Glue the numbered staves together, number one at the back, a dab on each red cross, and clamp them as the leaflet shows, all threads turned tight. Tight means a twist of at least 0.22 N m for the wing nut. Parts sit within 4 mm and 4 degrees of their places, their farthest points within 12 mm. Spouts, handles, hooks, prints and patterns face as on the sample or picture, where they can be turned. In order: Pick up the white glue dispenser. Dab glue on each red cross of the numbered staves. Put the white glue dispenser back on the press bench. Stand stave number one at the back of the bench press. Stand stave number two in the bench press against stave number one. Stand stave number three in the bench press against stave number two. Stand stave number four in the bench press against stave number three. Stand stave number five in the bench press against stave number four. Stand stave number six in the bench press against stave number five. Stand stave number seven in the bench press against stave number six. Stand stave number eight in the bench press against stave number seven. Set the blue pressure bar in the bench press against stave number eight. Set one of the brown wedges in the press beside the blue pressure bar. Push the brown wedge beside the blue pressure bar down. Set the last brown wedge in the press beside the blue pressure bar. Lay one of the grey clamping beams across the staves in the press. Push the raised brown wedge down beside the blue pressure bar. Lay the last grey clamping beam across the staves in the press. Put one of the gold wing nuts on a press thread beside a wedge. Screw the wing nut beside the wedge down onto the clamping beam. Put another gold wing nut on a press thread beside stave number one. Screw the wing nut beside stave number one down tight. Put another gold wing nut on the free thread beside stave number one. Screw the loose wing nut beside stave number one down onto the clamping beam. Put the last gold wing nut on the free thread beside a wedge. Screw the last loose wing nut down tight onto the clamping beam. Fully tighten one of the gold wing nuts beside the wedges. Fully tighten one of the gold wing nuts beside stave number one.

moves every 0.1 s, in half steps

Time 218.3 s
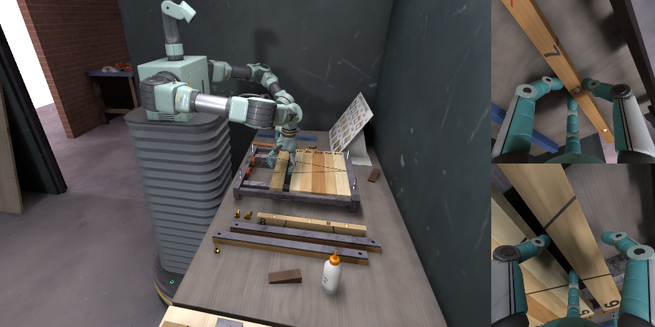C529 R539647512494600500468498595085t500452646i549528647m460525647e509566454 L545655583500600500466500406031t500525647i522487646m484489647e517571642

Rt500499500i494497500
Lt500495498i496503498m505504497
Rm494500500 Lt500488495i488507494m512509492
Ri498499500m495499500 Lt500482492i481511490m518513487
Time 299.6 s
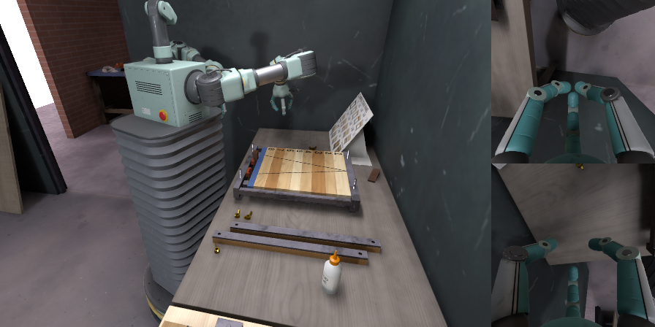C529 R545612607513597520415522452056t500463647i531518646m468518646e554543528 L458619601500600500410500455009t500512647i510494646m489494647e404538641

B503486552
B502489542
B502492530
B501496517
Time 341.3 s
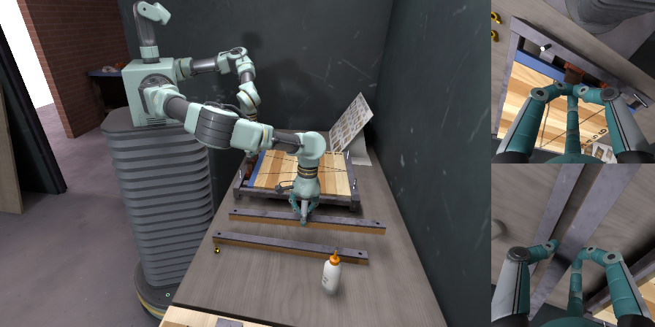C529 R543643423499600494522506597019t500469647i508509642m498508646e480557405 L501628505500600500426500568000t500506642i506498642m496497642e489543570

Lt500478485i471516473m529517472
L498498503t500479486i472515475m528517474
Rm522479478 Lt500479486m527516475
R500472517 L499486529498488499500t500485490i478511483m521512482e504502525
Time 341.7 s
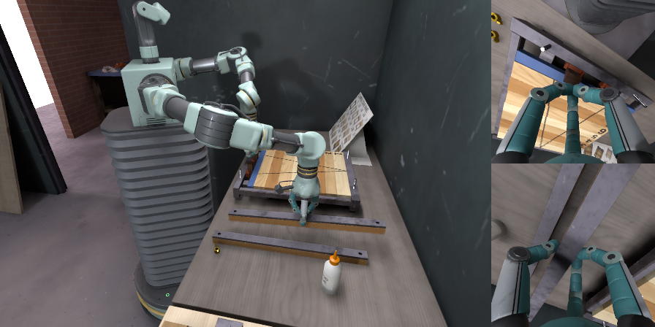C529 R543643423499600494522506597019t500469647i508509642m498508646e480557405 L501628505500600500426500567000t500506642i506498643m496497643e489543570

R502440541 L501462573499466494500t500491494i485507489m515508489
R505416571 L504446614499446492500t500497498i492503495m507504495
R505430568 L502454603500452493500t500503501i501499500m499500500
R501460543 L496478559t500505502i504497502m496498502
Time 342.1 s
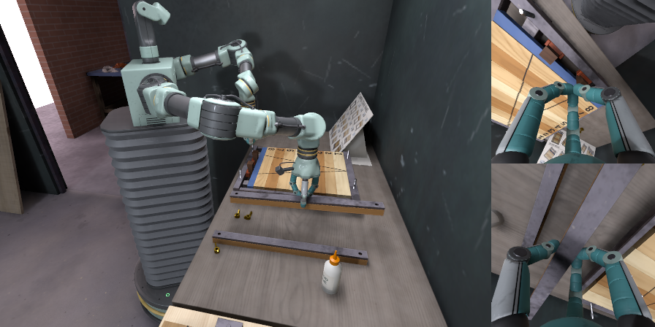C529 R544632434499600493521507597019t500469647i508509642m498508646e483553407 L502620523504600500410504544000t500509643i508497643m494496644e488537587

L497494515501492498500
Lt500499500i498500499m502500499
Lt500490494i487507491m513507491
Lt500482489i477513482m522513482
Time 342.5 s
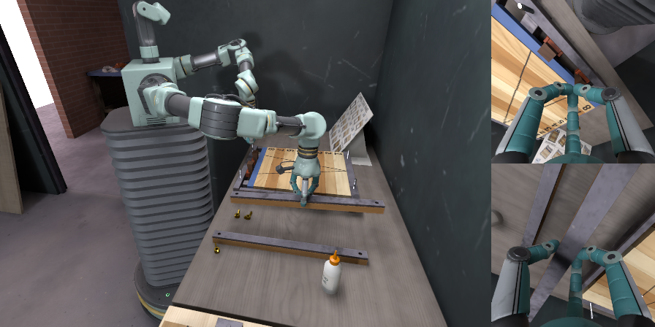C529 R544632433499600494522506597019t500469647i508509642m498508646e483553408 L502620522505600501410504543000t500508643i506497642m495497643e488536587

R495488506 L495496506t500485491i481511486m519511485
Lt500493496i489506493m511506493
R496488505 Lt500499500i497501499m503502499
R496492495 L494500491500504500500t500505503i504497503m496498503
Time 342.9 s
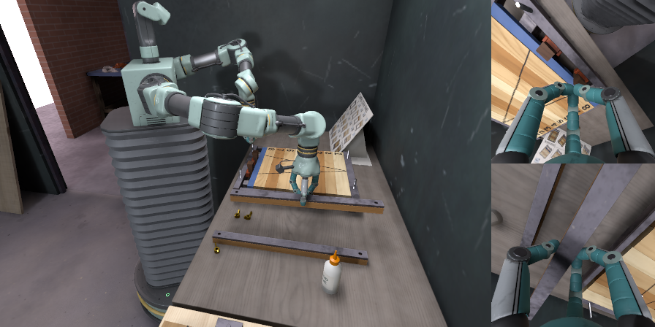C529 R544632434499600494521506597019t500469647i508509642m498508646e483553408 L502620523505600501410504543000t500508643i507497643m494497643e488536588

R493502480 L492508470499514502500t500504502i504498502m496498502
R493496492497500500500 L492504484499508502500
R500472534 L498484543500482497500t500494497i493504495m507504495
R507446582 L502466606499452492500t500485491i482510487m518511486
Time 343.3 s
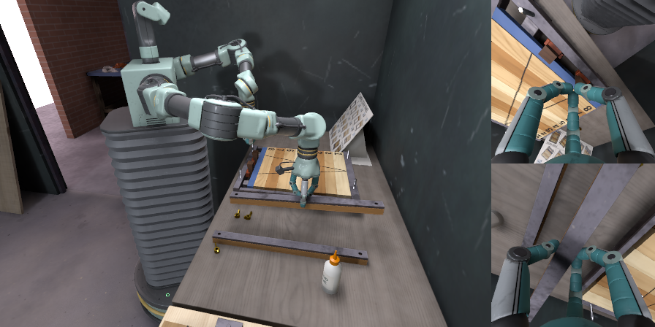C529 R544631435499600493522507597019t500468647i508509642m498508646e483553408 L502619524505600501408504540000t500509644i507497643m494497643e488536587

R511438610 L504462644497438490500t500481489i477513483m523513482
R511444617 L502470650495436489500t500489493i485508490m515509489
R512454615 L504476644495436489500t500496498i493503497m507504496
R511462610 L506478638495436489500t500502501i502499501m499500501
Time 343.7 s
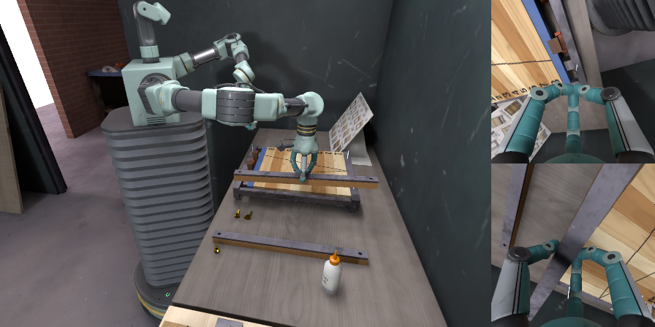C529 R547623457499600492521508597019t500469647i508509642m498508646e492549417 L503614552512599501401512498000t500508643i506498643m494497643e482531612

R511468607 L504482637495436489500t500504501i505497502m496498502
R513472608e554486579 L505486640494438488500t500503501
R512474615e554488586 L503490641491438489500t500499499i499500499m501501499
R511476617e553492593 L506492645491438489500t500489495i486507492m513507492
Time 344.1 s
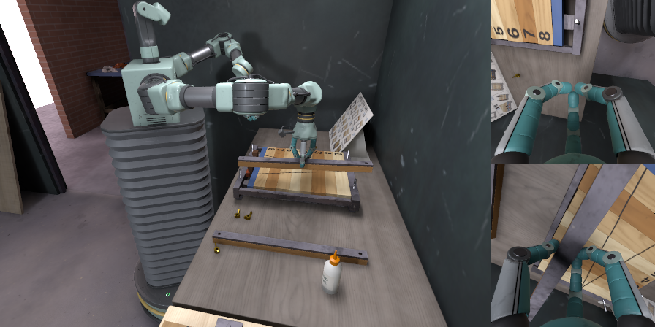C529 R550619477499600493521507597019t500469647i508509642m498508646e501547430 L505612578518598503411517458003t500510644i509496643m493497643e469531635

R511480617e548496594 L504494644491438489500t500482489i477513483m522513483
R512482615e544496599 L504494634491442489500t500485491i481511486m519511485
R514486614e541500604 L502496613491450491500t500492496i489506494m511506493
R514488614e538504612 L501496580493464492500t500499499i498501499m503501498
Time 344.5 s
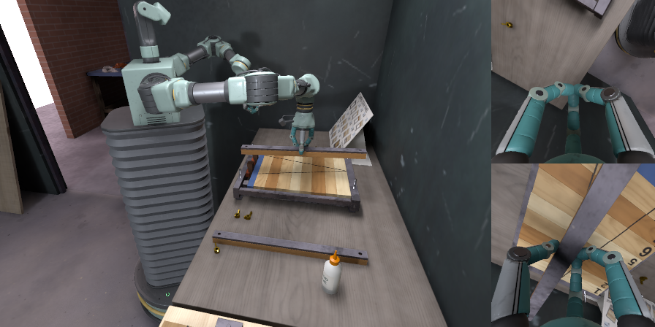C529 R553618499498600492521508597019t500469647i508509642m498508646e509546447 L506612602523597504433519428000t500508643i506498642m495498643e453534653

R512492613m521478478e530508611 L499498542t500505502i504497503m496498503
R512496613e526510618 Li504498502m496498502
R513498611498500499500e519514623
R513502611e511514627 Lt500493497i493504495m508504495
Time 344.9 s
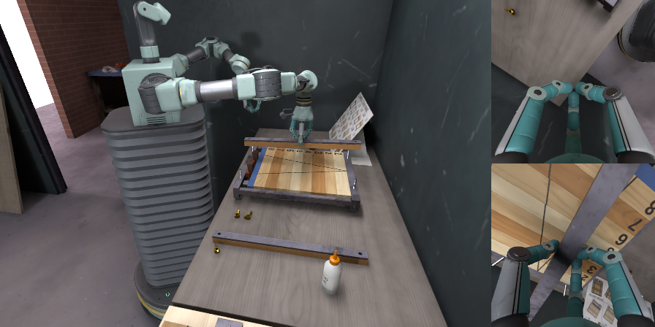C529 R556619521498600492521508597019t500468647i508509642m498508646e513548467 L506612605524597504437519425006t500512645i510496644m491496645e449536656

R511506610e507524634 Lt500484492i482510487m519510487
R509510603e497526626 L496496499500498500500t500481489i477512483m523513482
R508514585500500500500e489526613 Lt500489493i485508490m515508489
R503518557 Lt500496497i493503496m507504495
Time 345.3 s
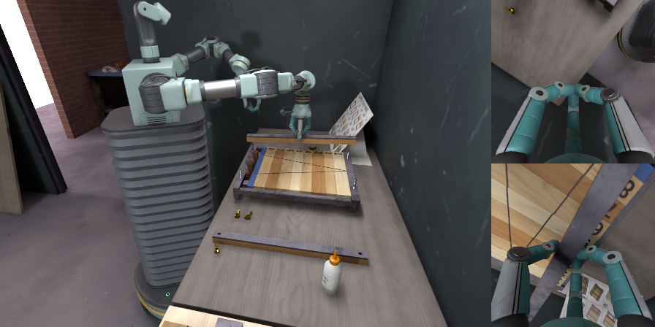C529 R558623540498600492521508597019t500469647i508509642m498508646e513552489 L506612606524597505437519424000t500508643i506498642m495498642e449535656

R501514526 Lt500502501i501499501m499500501
R498512503 Lt500504502i505497502m496498502
R498506493
R496500495 Lt500499499i499500499m501501499
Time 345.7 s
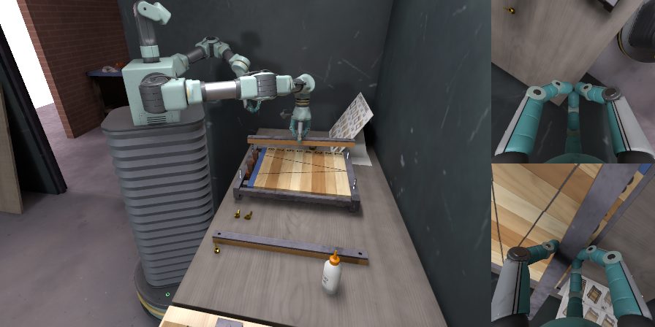C529 R559627542498600492521508597019t500468647i508509642m498508646e512555494 L506612606524597505437519425005t500511645i510496644m492496644e449535656

R495496496 Lt500489494i487507492m513507491
Lt500481489i477513484m522513483
R494492498 Lt500485491i481510486m519511485
Lt500492496i490506494m511506493
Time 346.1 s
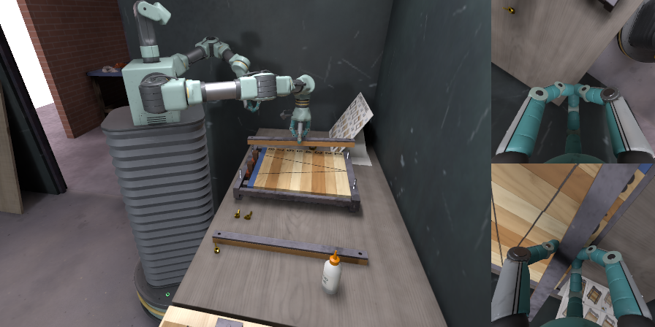C529 R559627542498600492521508597019t500468647i508509642m498508646e512556494 L506612606524597504437519424000t500508643i506498642m495498642e449535656

Lt500499499i498501499m503501499
Lt500505502i505497503m496497503
hold
Lm497498501
L498496496t500493497i492504495m508504495
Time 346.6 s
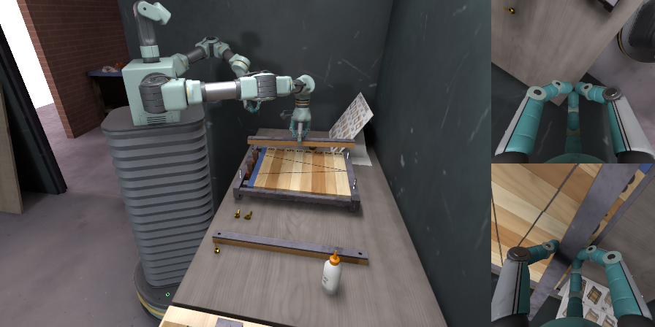C529 R559627542498600492521508597019t500468647i508509642m498508646e512556494 L506612606524597505437519424006t500512645i510496645m491495645e449535656

R493490492 L499496492t500484491i481510487m518511486
Lt500481488i477513482m522513482
L498496493t500487492i483509488m517510488
Lt500494496i491505494m509505494
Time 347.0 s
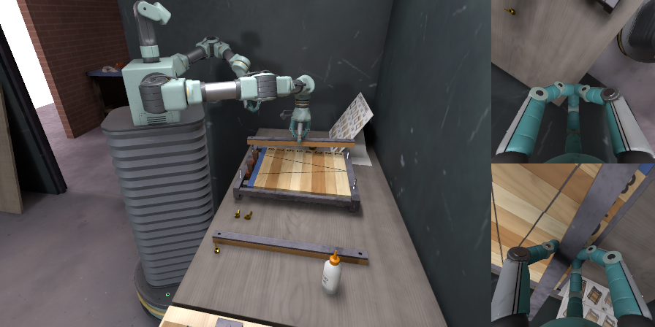C529 R558627542498600492521508597019t500468647i508509642m498508646e513556494 L506612605524597505437519424000t500508643i506498642m495498642e450535655

Lt500501500i499500500m501501500
Lt500504502i505497503m495498503
R495492496 Lm496498502
R496496495500502503500 Lt500502501i503498501
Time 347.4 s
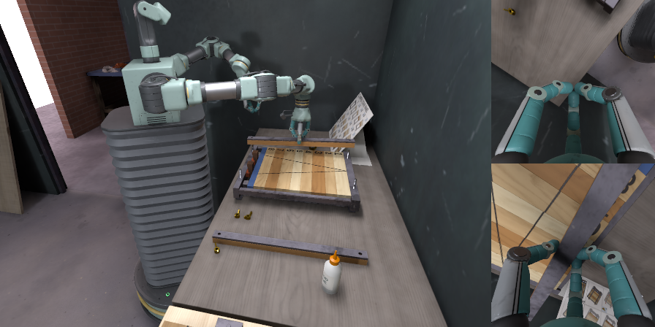C529 R559628542498600492521508597019t500468647i508509642m498508646e513556494 L506612605524597505437519424005t500511645i510496645m491496644e450535655

R498502493502504504500 Lt500492496i490505494m510505494
R499502494502504504500 Lt500483490i479511485m520511485
R498500496 Lt500482489i478512483m522512483
R495502496 Lt500487492i484509488m517509487
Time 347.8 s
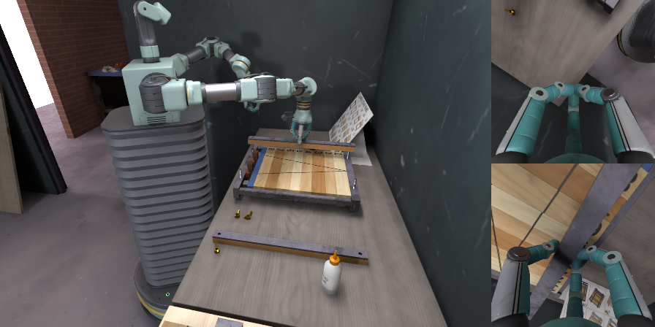C529 R559630541496600493523507597019t500468647i508509642m498508646e512558494 L507612605524597505437519424000t500507643i506498642m495498642e450535655

R492506497 Lt500494496i491505494m509505494
Lt500501500i499500500m501501500
Lt500505502i505497503m496498503
Lm496498502
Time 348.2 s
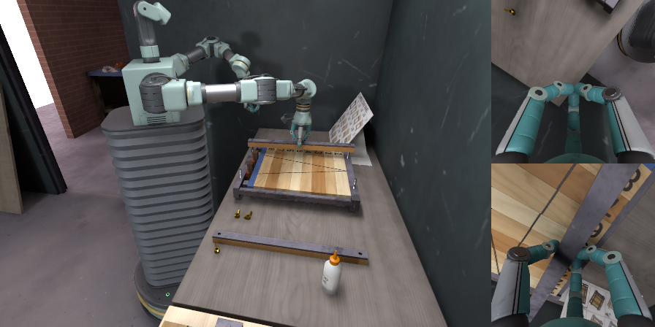C529 R559631541496600493523507597019t500468647i508509642m498508646e512559494 L506612605524597505437519424003t500511644i508497644m493497644e450535655

R495490496 Lt500502501i503498501
Lt500492496i490505494m510505494
R495498496502500501500 Lt500483490i479511485m520511485
R497510498 Lt500481489i478512483m522512482
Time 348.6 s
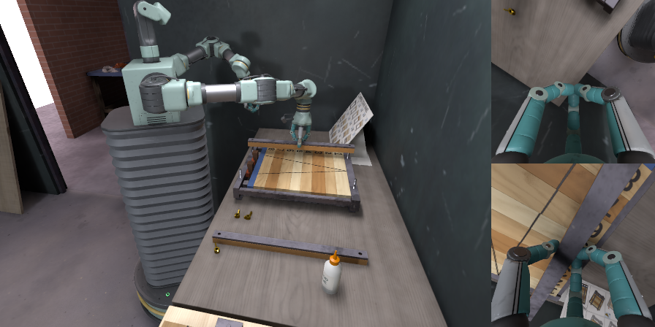C529 R559632541496600494523507597019t500468647i508509642m498508646e512559494 L506612605524597505437519424000t500508643i506498642m495498642e450535655

R497522498502500501500 Lt500487492i484509488m517509487
R497526498 Lt500494497i492505495m509505494
R495522496 Lt500501500i500501500m501501499
R495514496 Lt500505502i505497502m495498502
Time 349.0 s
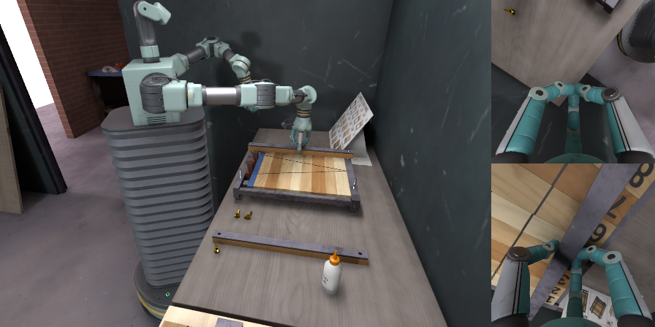C529 R559639541495600495523506597019t500468647i508509642m498508646e512563496 L507612605524597505437519424000t500509644i507498643m494498643e450535655

R495504496 Lm496498502
hold
R494492495 Lt500492496i490505494m510505494
L498498496t500483490i480511486m520511485
